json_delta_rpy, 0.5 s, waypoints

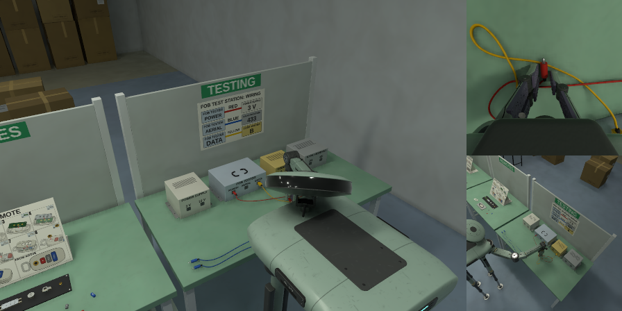R 706 -423 822, -6 3 -100, 40 92 0, 21. Base. Camera -446 599 1966, 75 -43 -50, -51 -86 -2

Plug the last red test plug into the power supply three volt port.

{"arm": {"position": {"x": -0.2, "y": 1.0, "z": -2.0}, "grip": 0.00}, "base": {"forward": 0.2, "left": 0.0, "turn_left": 0.0}}
